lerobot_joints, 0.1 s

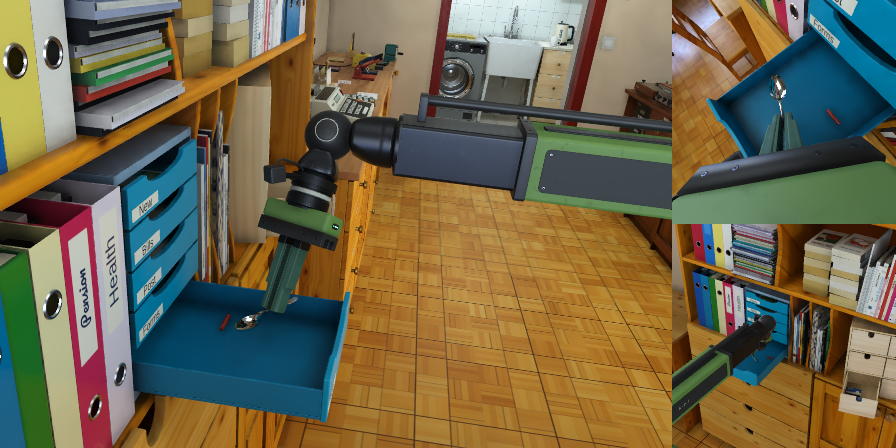R joints 2 148 28 -81 110, 764 92 1008, 18 46 -87, 91 -41 -3, 6. Torso joints 731. Camera 609 831 1461, 9 -91 -39, -99 -14 8
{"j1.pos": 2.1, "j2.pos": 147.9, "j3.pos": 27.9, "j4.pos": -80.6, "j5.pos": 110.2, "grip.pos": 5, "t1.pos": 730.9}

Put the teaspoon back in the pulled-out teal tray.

{"j1.pos": 2.0, "j2.pos": 148.6, "j3.pos": 27.6, "j4.pos": -80.6, "j5.pos": 110.3, "grip.pos": 3, "t1.pos": 703.0}
